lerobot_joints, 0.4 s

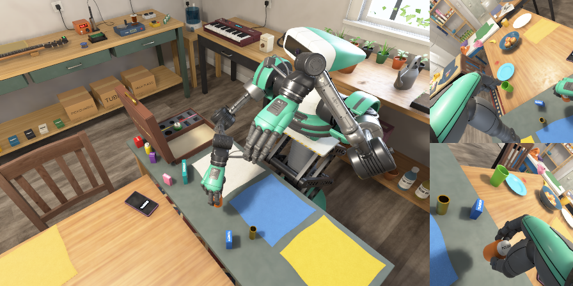R joints 64 15 -48 94 36 -82 23, 582 23 885, 1 1 -100, 87 49 1, 30, tips 15 23 124, 25 68 126, 6 69 125, -10 43 56, -22 42 51. L joints 115 33 -48 86 67 -115 40, 534 174 1244, 0 -1 -100, -100 0 0, 96, tips 15 12 123, 21 -106 124, 4 -106 125, -13 -107 122, -28 -104 102. Torso joints 192. Base. Camera 930 495 1717, -43 -59 -68, -78 62 -4
{"right_j1.pos": 63.7, "right_j2.pos": 15.2, "right_j3.pos": -47.8, "right_j4.pos": 93.5, "right_j5.pos": 36.3, "right_j6.pos": -82.2, "right_j7.pos": 22.7, "right_grip.pos": 32, "right_thumb_x.pos": 15.5, "right_thumb_y.pos": 23.2, "right_thumb_z.pos": 124.3, "right_index_x.pos": 24.5, "right_index_y.pos": 67.9, "right_index_z.pos": 125.6, "right_middle_x.pos": 6.5, "right_middle_y.pos": 69.4, "right_middle_z.pos": 125.2, "right_ring_x.pos": -10.0, "right_ring_y.pos": 43.1, "right_ring_z.pos": 55.7, "right_little_x.pos": -21.9, "right_little_y.pos": 41.9, "right_little_z.pos": 50.8, "left_j1.pos": 114.9, "left_j2.pos": 33.3, "left_j3.pos": -48.2, "left_j4.pos": 85.7, "left_j5.pos": 66.7, "left_j6.pos": -115.0, "left_j7.pos": 40.2, "left_grip.pos": 100, "left_thumb_x.pos": 15.1, "left_thumb_y.pos": 12.0, "left_thumb_z.pos": 123.1, "left_index_x.pos": 21.1, "left_index_y.pos": -105.7, "left_index_z.pos": 124.2, "left_middle_x.pos": 4.0, "left_middle_y.pos": -106.2, "left_middle_z.pos": 125.3, "left_ring_x.pos": -12.5, "left_ring_y.pos": -106.9, "left_ring_z.pos": 121.5, "left_little_x.pos": -28.1, "left_little_y.pos": -104.4, "left_little_z.pos": 102.2, "t1.pos": 192.0, "forward.pos": 0.0, "left.pos": 0.0, "turn_left.pos": 0.0}

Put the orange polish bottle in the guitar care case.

{"right_j1.pos": 61.4, "right_j2.pos": 25.3, "right_j3.pos": -42.5, "right_j4.pos": 105.2, "right_j5.pos": 42.4, "right_j6.pos": -87.1, "right_j7.pos": 22.3, "right_grip.pos": 17, "right_thumb_x.pos": 16.6, "right_thumb_y.pos": 37.5, "right_thumb_z.pos": 121.2, "right_index_x.pos": 22.5, "right_index_y.pos": 60.8, "right_index_z.pos": 123.5, "right_middle_x.pos": 6.3, "right_middle_y.pos": 62.4, "right_middle_z.pos": 123.1, "right_ring_x.pos": -10.1, "right_ring_y.pos": 43.4, "right_ring_z.pos": 55.5, "right_little_x.pos": -21.3, "right_little_y.pos": 41.1, "right_little_z.pos": 51.3, "left_j1.pos": 114.8, "left_j2.pos": 33.3, "left_j3.pos": -48.2, "left_j4.pos": 85.8, "left_j5.pos": 66.7, "left_j6.pos": -114.9, "left_j7.pos": 40.2, "left_grip.pos": 100, "left_thumb_x.pos": 15.1, "left_thumb_y.pos": 12.0, "left_thumb_z.pos": 123.1, "left_index_x.pos": 21.1, "left_index_y.pos": -105.7, "left_index_z.pos": 124.2, "left_middle_x.pos": 4.0, "left_middle_y.pos": -106.2, "left_middle_z.pos": 125.3, "left_ring_x.pos": -12.5, "left_ring_y.pos": -106.9, "left_ring_z.pos": 121.5, "left_little_x.pos": -28.1, "left_little_y.pos": -104.4, "left_little_z.pos": 102.2, "t1.pos": 192.4, "forward.pos": 0.0, "left.pos": 0.1, "turn_left.pos": 0.0}
